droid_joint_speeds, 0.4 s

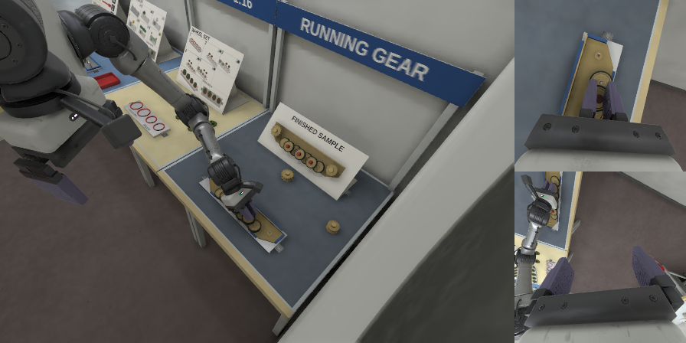R joints 109 11 -84 86 -72 97 46, 496 37 537, 2 6 -100, 51 -86 -5, 94. L joints 1 33 -17 104 9 -58 -146, 503 338 71, 67 9 -74, 13 -99 0, 14. Torso joints 460. Base. Camera 804 22 799, -44 48 -76, 70 71 5

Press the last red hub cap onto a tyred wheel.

[0.00, 0.00, 0.00, 0.00, 0.00, 0.00, 0.00, 0.00, -0.01, -0.02, -0.02, -0.06, -0.03, 0.06, 0.01, 1.00, 0.000, 0.000, 0.000, 0.000]
